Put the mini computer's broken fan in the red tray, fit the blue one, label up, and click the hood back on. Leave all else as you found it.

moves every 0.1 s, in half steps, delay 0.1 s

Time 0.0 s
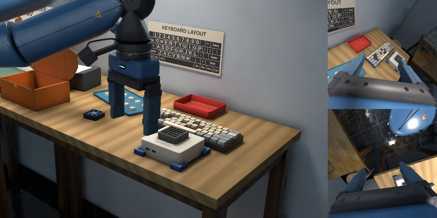C521 R488578430500600500434500575094e411542431 L476558549581555479490478403094e360539523

hold
B502499499
B507496496
B515492491
B522488488
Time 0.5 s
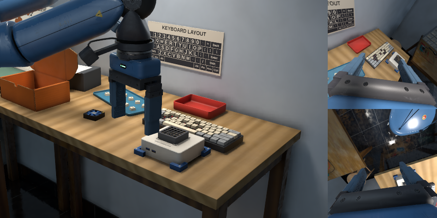C521 R489578429500600500434500575094e413542431 L478557549581555478489478403094e361539523

B527486485
B531484482
B533482480
B533481481
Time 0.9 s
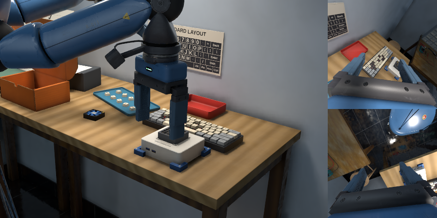C521 R502578426500600500438500579094e424542432 L497558546579555474484478404094e377539526

B532482482
B530484483
B525487485
B519490488
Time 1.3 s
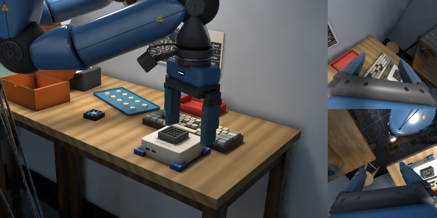C521 R517578421500600500443500582094e441542432 L519558541578555470478478405094e400539529

B513493492
hold
hold
hold
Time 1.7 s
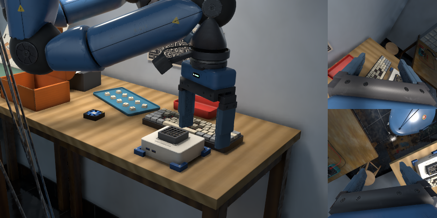C521 R520578420500600500444500583094e444542431 L524558540577555468477478405094e405539529

hold
hold
hold
hold
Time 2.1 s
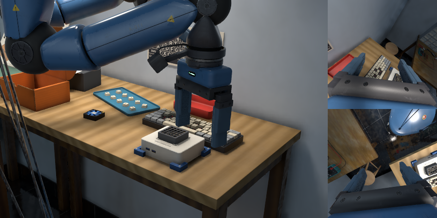C521 R519578420500600500444500583094e444542431 L523557540577555468477478405094e404539529

R500508500e500508500 L500508500e500508500
R497522500e500524500 L497522500e500524500
R497538500e500538500 L497538500e500538500
R498548499e497542500 L498548499e498542499
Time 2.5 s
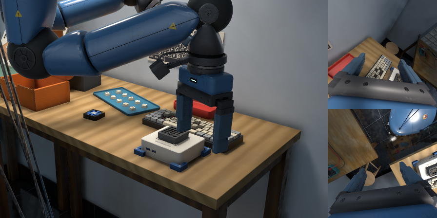C521 R520582420500600500444500583094e444544431 L523561540577555468477478405094e405542529

R500550500e497540500 L500550500e498542499
R502544501e500540500 L502544501e500540500
R502532501e503540500 L502530501e502540501
Re504528498 L500514500e502528501
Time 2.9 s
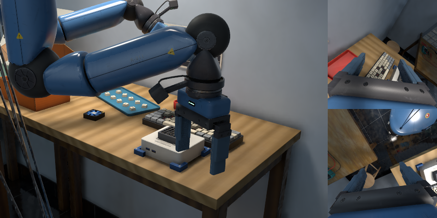C521 R520592420500600500444500583094e443553431 L523572540577555468477478405094e404551529

R498500499
L498498499
hold
R500502500
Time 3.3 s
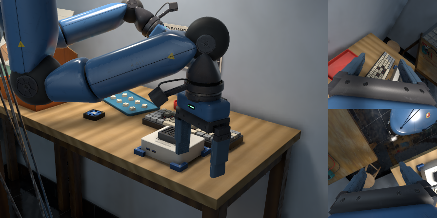C521 R520593420500600500444500583094e444557431 L523572540577555468477478405094e405554529

R500502503500500500482 L500500500500500500472
R497500521501498498500 L500502497503508503500
R493500544504494495500 L500504497507516504500
R489500570505492494500 L500504497512522505500
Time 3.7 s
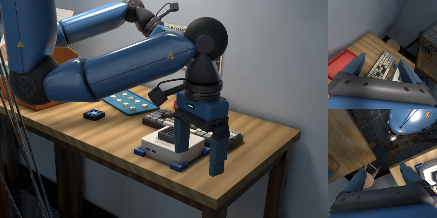C521 R519593423501600501443500582093e443557431 L523573539575556466473479406087e405554529

R485500590507490492500 L497506495513528506500
R486500599508488491500 L497506495513532509500
R484500600508488491500 L497508495513534509500
R484500600508488491500 L498508496515534507500
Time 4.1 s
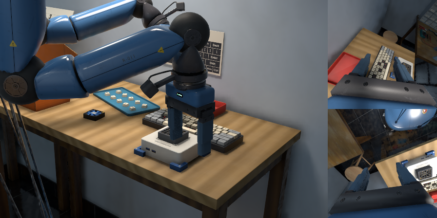C521 R516593443507600505437500577076e437557431 L523574538564564457454486412066e412552532

R484502600511488491500 L497506495515532507500
R486502602511488491500 L497506495516532509500
R485502603511488491500 L495506496516532509500
R483504602511486491500 L495506496515532507500
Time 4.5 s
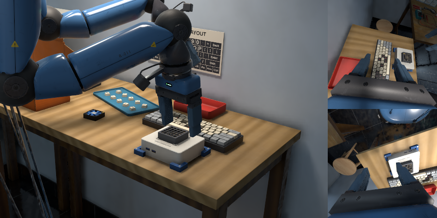C521 R512594468514598513429500571076e435556427 L522576537546574451432493427066e422547536

R484508600512486492500 L495508496513532509500
R488514587511488494500 L495508496513534509500
R490518573508490494500 L496506499515534507500
R492520549508492494500 L496506499516532509500
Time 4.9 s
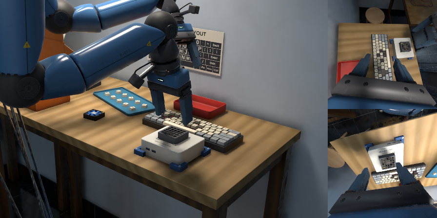C521 R509596485517597520424500565076e437556426 L521578537530580449418495444066e428544538

R497520524507494495500 L494504498516532509500
R499514507 L493504496515532507500
R499504502 L493506499515532507500
L494506500515532507500
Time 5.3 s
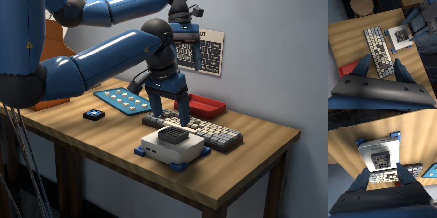C521 R509600490519595523421500562076e438556425 L520579536513587453406495465066e436539538

L493506499515532507500
L493506499516532509500
L493504499515532507500
L494504500515532505500
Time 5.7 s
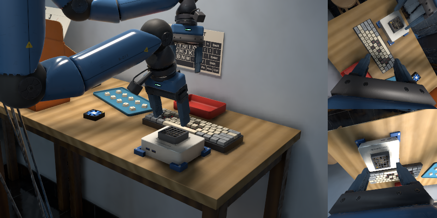C521 R509599490519595524421500562076e437556425 L518581536497593463401492488066e442534537

L493504502516534503500
L494504500514534496500
L496506499511532491500
L496506499510532488500
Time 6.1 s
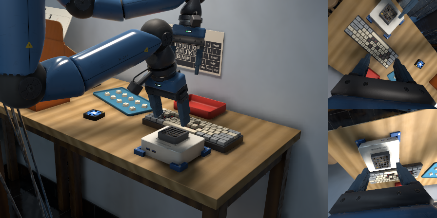C521 R509600490519595524421500562076e437556425 L517582536490596476402494516066e445532534

L497504500510532485500
L497504500510532485500
L496506499510532488500
L496506499510532488500
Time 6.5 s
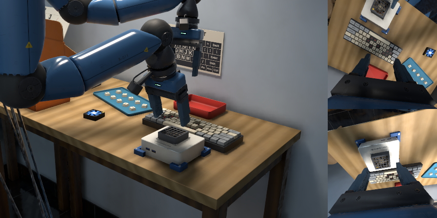C521 R509599490519595524421500562076e437556425 L516583536495599484407501537066e442535532

L496504499509532487500
L496504499509532487500
L496504499512532486500
L494504498512532486500
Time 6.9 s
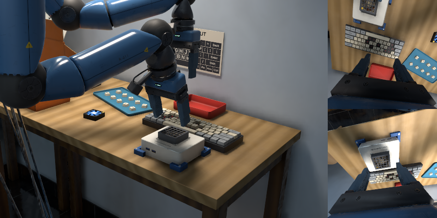C521 R509599490519595524421500562076e437556425 L515584536502600492419506559066e437539529

R500500500 L494504498509532487500
L494504498509532487500
L494504498510532488500
L495504496510532488500
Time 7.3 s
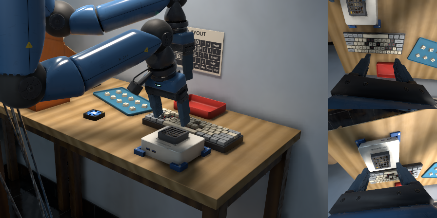C521 R509600490519595524421500562076e438556425 L514585535512599499440508579066e430544526

L495504496512532486500
L494504498510532485500
L494504498509534487500
L494504498510532488500
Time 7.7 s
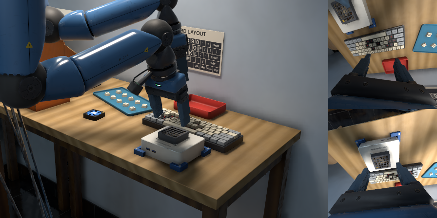C521 R509600490519595524421500562076e438556425 L513586535521598503459506591066e424547525

L493504496510532488500
L494502495509530487500
L495502496508524488500
L497502497507518492500
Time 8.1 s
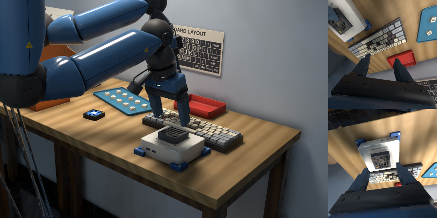C521 R509600490519595524421500562076e438556425 L512587534531595504482502598066e417551524

L498500499504512495500
L498500499501506498500
hold
hold
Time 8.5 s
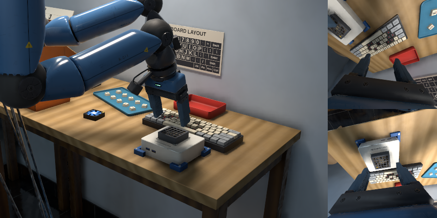C521 R509600490519595524421500562076e438556425 L511587534534594504490500599066e414552524

R505516504500500500494
R509534508
R509540508
R505538504
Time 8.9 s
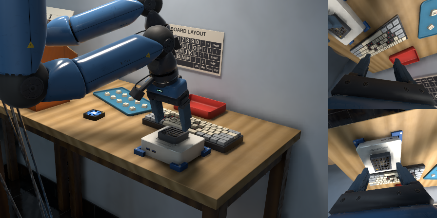C521 R510604491519595524421500562072e438556426 L511587534534594504490500599066e414552524

R502532501
R500524500
R498512499
R498504499
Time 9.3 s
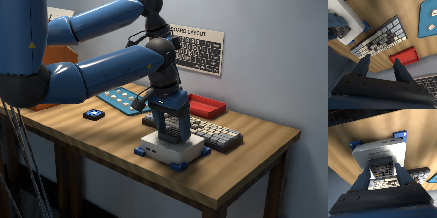C521 R511611492519595524421500562070e439557426 L511587534534594504490500599066e414552524

hold
R500500500500500500473
hold
hold
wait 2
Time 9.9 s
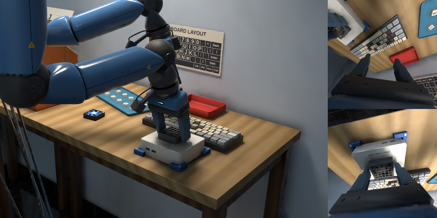C521 R510611492519595524421500562062e438556426 L512587534534594504490500599066e414552524

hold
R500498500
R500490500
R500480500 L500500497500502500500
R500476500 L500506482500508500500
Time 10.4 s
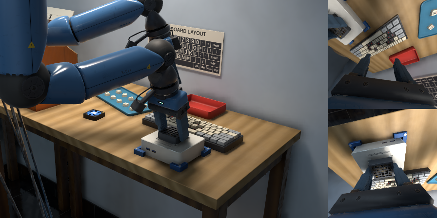C521 R510610492519595524421500562058e438556426 L512587534534594504490500599066e414552524

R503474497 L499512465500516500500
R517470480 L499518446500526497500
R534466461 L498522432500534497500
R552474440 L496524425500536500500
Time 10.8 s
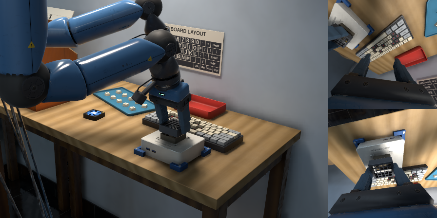C521 R512604490519595524421500562058e439557427 L512589527535594499502500600066e413552522

R567486423 L499522425500536500500
R572496417 L499524428498536499500
R571498418500500497500 L498524426498536499500
R566500427 L498524429498536499500
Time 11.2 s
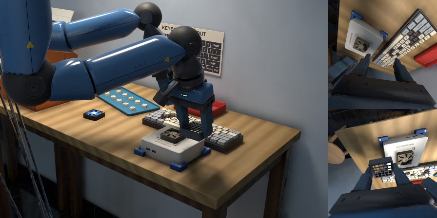C521 R525601475518595525421499562058e442557430 L511595510534593490529500596066e412552519

R556500435 L498526432498536499500
R541500453 L496526444498532499500
R526500470 L497522455498526499500
R513500485 L496518470500518500500
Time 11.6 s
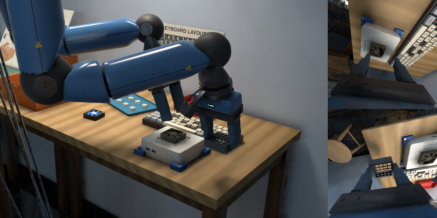C521 R538601460519595525421500562058e449557432 L511601494530593480555500583066e414552517

R504498495500500500500 L497514485500512500500
L500508494
L500502500498502499500
hold
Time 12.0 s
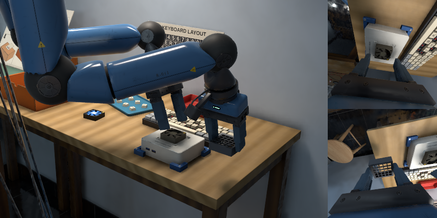C521 R539601459519595525421500562058e450557432 L511604491529593478562500579066e415552516

hold
hold
L500516497502500501500
L500532497
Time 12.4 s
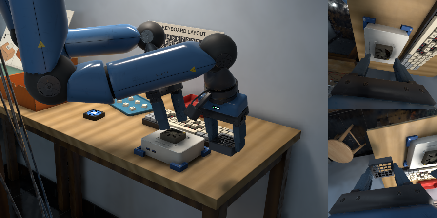C521 R539601459519595525421500562058e450557432 L511604491529593477562500579066e414552516

L498534499
L500526500
L500514500
hold
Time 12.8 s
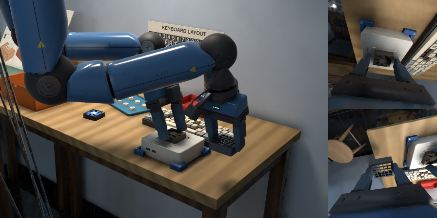C521 R539601459519595525421500562058e450557432 L511611491528593478562500579066e415551516

hold
L497500500500500500469
hold
hold
hold
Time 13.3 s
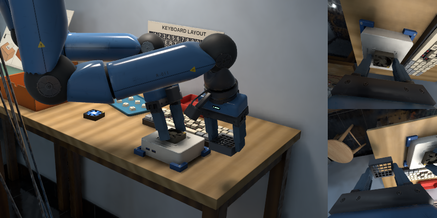C521 R539601459519595525421500562058e450557432 L510611491529593478562500579052e415552516

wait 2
L500498500
L500488500
L502476501
L505468515500492500500
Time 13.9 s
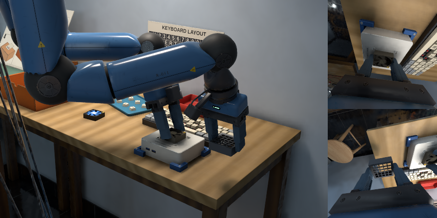C521 R539601459519595525421500562058e450557432 L510610491529593478562500579049e415552516

L510466535500482500500
L517470565500472500500
L525478590500466500500
L529484604500466500500
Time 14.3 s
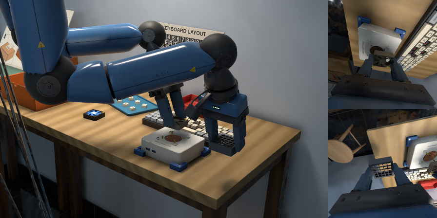C521 R539601459519595525421500562058e450557432 L513603502532593482549500587049e415551519

L529490607500466500500
L529496607500466500500
L527498606503468500500
L526498607503468500500
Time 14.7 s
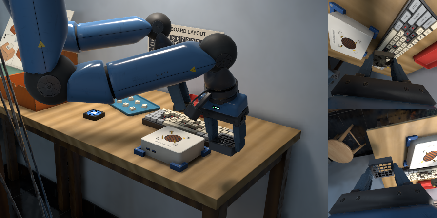C521 R539601459519595525421500562058e450557432 L519601522535593489528501596049e419550523

L526500607500468500500
L526502607500466500500
L529504607501466498500
L527510606501466498500
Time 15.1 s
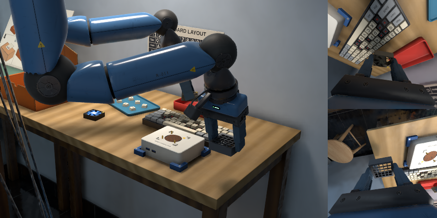C521 R539601459519595525421500562058e450557432 L525601546536593498503501600049e425547530

L524518600502464501500
L520524584502466501500
L514528563501472498500
L508530536501480498500
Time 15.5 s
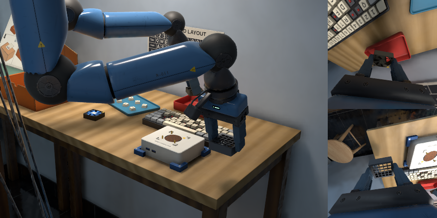C521 R539601459519595525421500562058e450557432 L530605568535593508477500597049e434540538

L503528515500486500500
L500516503
hold
hold
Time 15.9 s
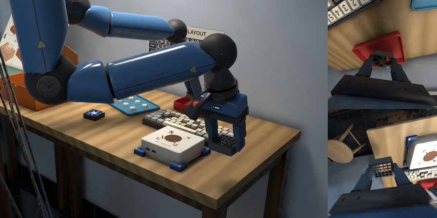C521 R539601459519595525421500562058e450557432 L531611573534593512466500594049e438537540

hold
hold
L509516508
L515534513501500498500
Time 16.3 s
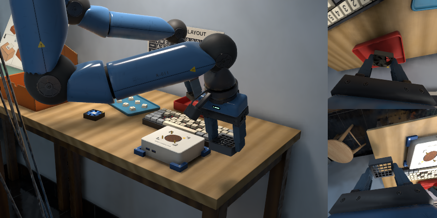C521 R539601459519595525421500562058e450557432 L531612573534593512466500594049e438537540

L511538509
L503536503
L500528500
L500518500500500500511
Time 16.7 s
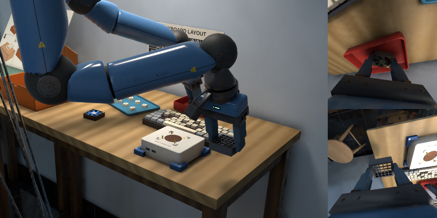C521 R540601459519595525421500562058e450557432 L533620575535593512466500594049e445530543

L498508499
hold
hold
hold
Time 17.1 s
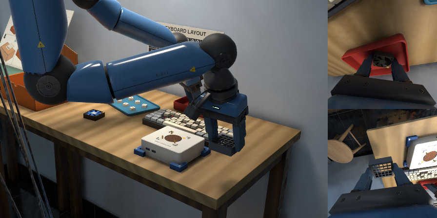C521 R539601459519595525421500562058e450557432 L533622575534593512466500594059e448527544

hold
hold
hold
hold
L502476501
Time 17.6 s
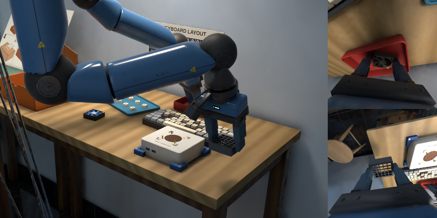C521 R539601459519595525421500562058e450557432 L533622575534593512466500594060e448527544

L500452500500498500510
L484442497500494500500
L472440492499488502500
L454444486499482502500
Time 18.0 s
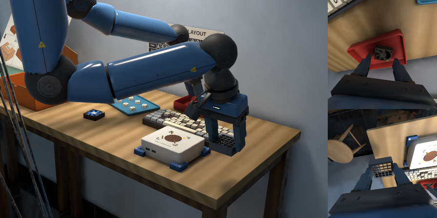C521 R540601459519595525421500562058e450557432 L531612574534593513463500593070e437537540

L429454481500480503500
L410470475500478503500
L403480474499478502500
L402488473499478502500
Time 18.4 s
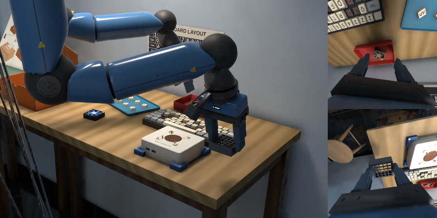C521 R539601459519595525421500562058e450557432 L518603570531593518451500587070e424546534

L402494473500480503500
L400498472500480503500
L400500472499480502500
L400500472499480502500
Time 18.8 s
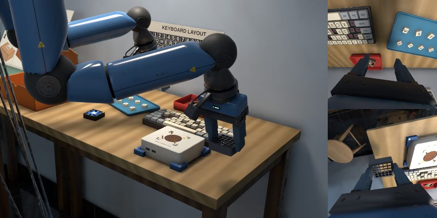C521 R539601459519595525421500562058e450557432 L497601564527594522438500579070e405554527

L400502472499480502500
L400506472497482503500
L400508472497480503500
L400512472500480503500
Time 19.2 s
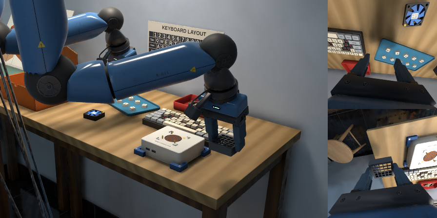C521 R539601459519595525421500562058e450557432 L475601558523594524428500569070e386557521

L403518471500480503500
L412524477499478502500
L428532480499480502500
L449534485499484502500
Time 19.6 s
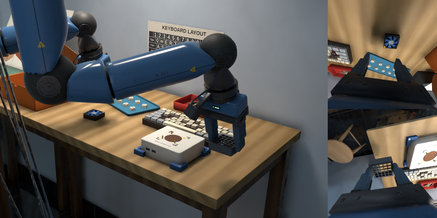C521 R539601459519595525421500562058e450557432 L454605552518595527417500556070e366555516

L472532492499490502500
L491524498500494500500
hold
L500502500
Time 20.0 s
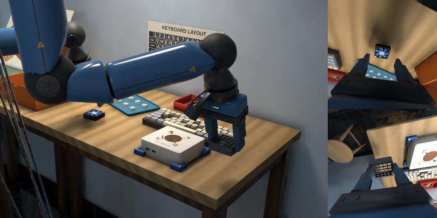C521 R539601459519595525421500562058e450557432 L447612550515595528413500549070e360553515

hold
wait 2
L503514505
L509530511497502500500
L509536508
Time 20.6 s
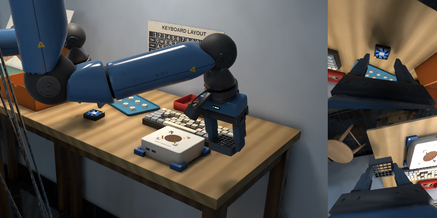C521 R539601459519595525421500562058e450557432 L447613550515595528413500549070e361554515

L506534505
L503530503
L500522500
L498512499
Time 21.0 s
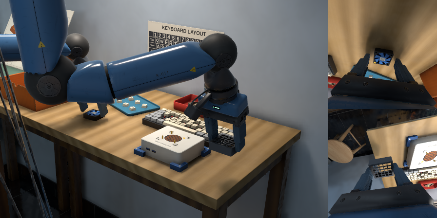C521 R539601459519595525421500562058e450557432 L449621551515595527413500550070e363554515

hold
hold
L500500500500500500465
hold
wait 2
